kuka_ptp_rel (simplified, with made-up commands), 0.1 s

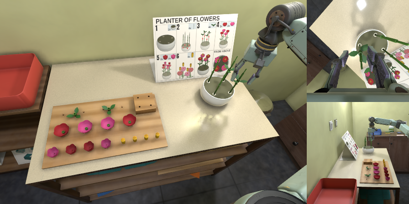R joints 60 103 -79 90 -77 101 -129, 744 -126 171, -1 0 -100, 32 95 0, 52. Torso joints 617. Base. Camera 229 197 629, 59 3 -81, 13 -99 6

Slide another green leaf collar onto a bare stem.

PTP_REL {A1 0.05, A2 -0.26, A3 -0.23, A4 0.14, A5 -0.24, A6 -0.24, A7 -0.01}
GRIP(48.8)
